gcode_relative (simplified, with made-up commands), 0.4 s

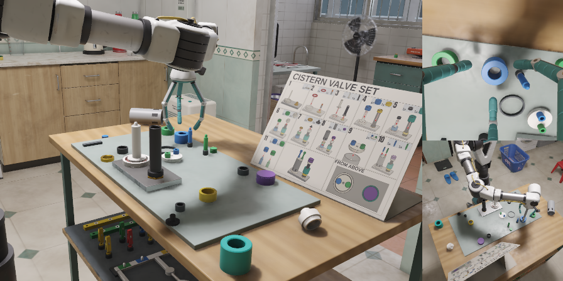R 629 -33 869, -1 1 -100, -51 -86 0, 77, tips 0 -45 199, 39 23 199, -38 23 199. Base. Camera -204 -1025 1240, 66 68 -31, 72 -69 3

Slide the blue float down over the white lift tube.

G91 G1 X-0.9 Y-2.8 Z-22.6 A-0.5 B-0.5 C0.5 S65.8
M100 (thumb) 0.0 6.8 0.3
M100 (index) -5.5 -2.6 0.0
M100 (middle) 5.3 -3.9 0.0
